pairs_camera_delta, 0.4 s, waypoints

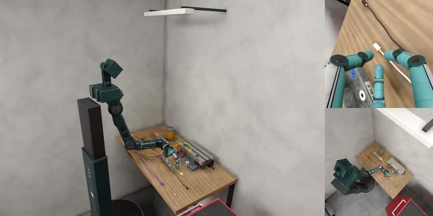R 113 462 1636, 45 83 -33, -40 51 76, 24, tips 0 -20 153, 17 10 153, -18 10 153. Base. Camera 1940, 2 -93 -37

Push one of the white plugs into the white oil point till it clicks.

position x=+7 y=+6 z=-6 rotation rx=+0.3 ry=+0.0 rz=-0.1 grip=+1 thumb thumb_x=+0 thumb_y=+0 thumb_z=+0 index index_x=+1 index_y=+0 index_z=+0 middle middle_x=+1 middle_y=+0 middle_z=+0
